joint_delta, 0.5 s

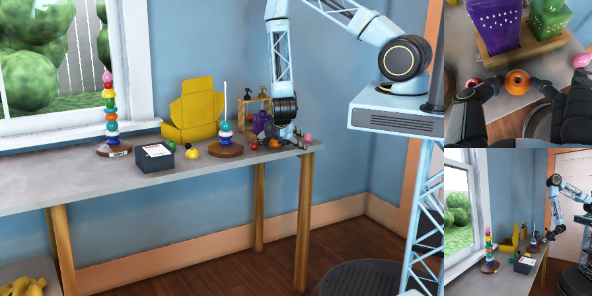R joints 10 56 17 137 60 -62 93, 534 -124 26, 33 -61 -72, -87 -49 2, 49, tips 0 -38 176, 30 114 166, 0 34 178, -30 118 163. Torso joints 567. Camera -100 1554 666, 44 -83 -35, -89 -46 -1

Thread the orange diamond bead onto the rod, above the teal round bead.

R496465510509529512478485t500514497i500490506m500482495r500491507
